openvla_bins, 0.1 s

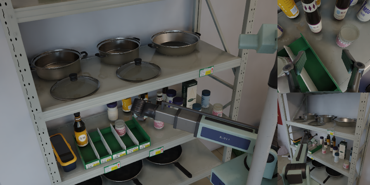R 29 142 1610, 14 30 94, 99 5 -16, 82. Base. Camera 1075, -5 -86 -51

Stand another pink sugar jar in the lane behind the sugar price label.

141 126 130 128 128 128 218 128 128 128
